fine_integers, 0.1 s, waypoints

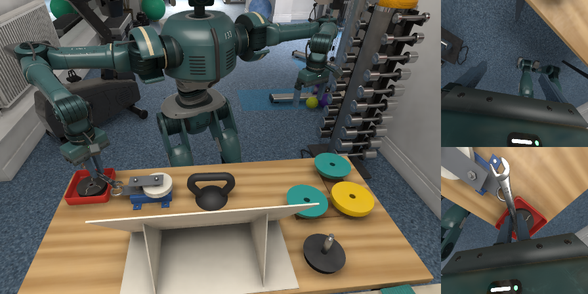R 276 -470 110, 1 1 -100, 46 -89 0, 12. L 325 298 163, 1 0 -100, 0 -100 0, 110. Base. Camera 935 -423 655, -68 38 -63, 49 87 0
27552,-47002,10961,-30477,-7468,-198,1249,32464,29824,16304,31411,3,177,11000,0,0,0

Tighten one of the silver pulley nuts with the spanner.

27547,-46996,10661,-29641,-10508,-235,0,32455,29781,16368,31416,25,11,11000,-8,7,-3
